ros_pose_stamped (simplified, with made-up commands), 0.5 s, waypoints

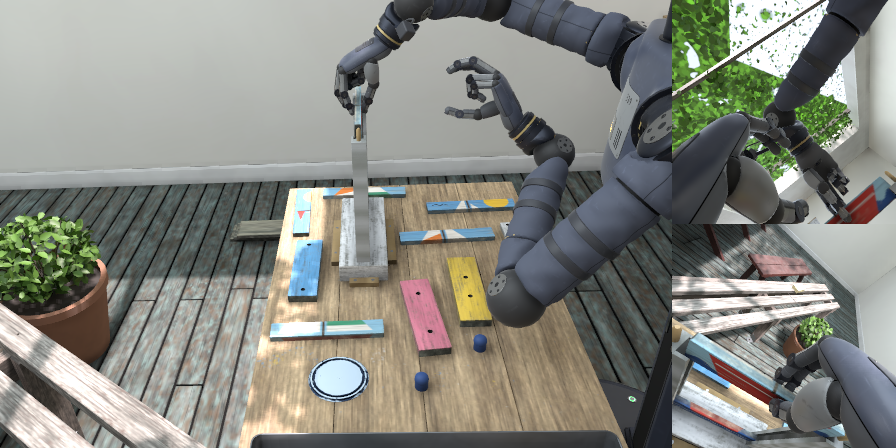R 603 -30 324, 2 1 -100, 98 21 2, 7, tips 15 36 124, 24 57 126, 6 58 125, -10 42 56, -22 42 51. L 419 -42 360, 100 -4 0, 1 24 -97, 61, tips 15 -8 124, 24 -84 125, 7 -84 126, -10 -41 66, -22 -39 60. Base. Camera 328 1102 779, 24 -81 -53, -97 -25 -5
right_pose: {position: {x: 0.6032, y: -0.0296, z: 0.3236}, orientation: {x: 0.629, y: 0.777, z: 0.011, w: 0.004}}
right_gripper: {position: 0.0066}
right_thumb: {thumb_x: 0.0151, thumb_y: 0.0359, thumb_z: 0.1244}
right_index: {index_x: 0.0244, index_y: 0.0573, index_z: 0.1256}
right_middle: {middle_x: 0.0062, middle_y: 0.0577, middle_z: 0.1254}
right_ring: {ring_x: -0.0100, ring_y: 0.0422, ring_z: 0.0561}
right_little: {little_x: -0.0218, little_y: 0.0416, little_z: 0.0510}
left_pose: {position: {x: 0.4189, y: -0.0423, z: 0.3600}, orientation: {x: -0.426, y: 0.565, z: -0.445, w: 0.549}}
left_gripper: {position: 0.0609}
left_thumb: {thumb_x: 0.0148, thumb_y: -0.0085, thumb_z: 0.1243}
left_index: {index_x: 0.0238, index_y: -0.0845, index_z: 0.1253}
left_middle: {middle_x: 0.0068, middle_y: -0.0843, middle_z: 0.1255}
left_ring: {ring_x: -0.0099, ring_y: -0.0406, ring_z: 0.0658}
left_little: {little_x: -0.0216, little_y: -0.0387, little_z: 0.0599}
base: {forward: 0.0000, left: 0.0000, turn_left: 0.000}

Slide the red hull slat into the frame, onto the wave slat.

right_pose: {position: {x: 0.6033, y: -0.0298, z: 0.2284}, orientation: {x: 0.629, y: 0.777, z: 0.011, w: 0.004}}
right_gripper: {position: 0.0000}
right_thumb: {thumb_x: 0.0190, thumb_y: 0.0569, thumb_z: 0.1164}
right_index: {index_x: 0.0220, index_y: 0.0470, index_z: 0.1217}
right_middle: {middle_x: 0.0060, middle_y: 0.0477, middle_z: 0.1204}
right_ring: {ring_x: -0.0100, ring_y: 0.0430, ring_z: 0.0553}
right_little: {little_x: -0.0211, little_y: 0.0408, little_z: 0.0516}
left_pose: {position: {x: 0.4191, y: -0.0425, z: 0.3599}, orientation: {x: -0.426, y: 0.565, z: -0.445, w: 0.549}}
left_gripper: {position: 0.0606}
left_thumb: {thumb_x: 0.0146, thumb_y: -0.0086, thumb_z: 0.1243}
left_index: {index_x: 0.0237, index_y: -0.0841, index_z: 0.1253}
left_middle: {middle_x: 0.0067, middle_y: -0.0838, middle_z: 0.1255}
left_ring: {ring_x: -0.0099, ring_y: -0.0406, ring_z: 0.0654}
left_little: {little_x: -0.0213, little_y: -0.0386, little_z: 0.0599}
base: {forward: -0.0001, left: 0.0000, turn_left: 0.001}
